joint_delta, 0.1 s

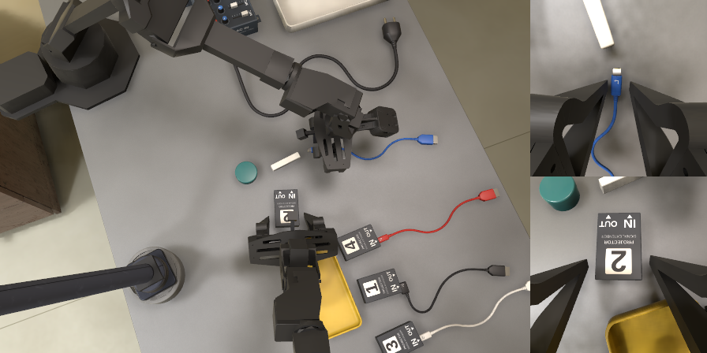R joints 65 19 116 6 10 173, 259 -27 18, 23 53 -81, 92 -39 0, 66. L joints 50 43 64 3 78 25, 387 72 12, -10 4 -99, 40 92 0, 23. Camera 153 -141 920, 12 22 -97, 88 -48 0

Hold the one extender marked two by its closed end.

R500505499500496500500 L500499502501498501501
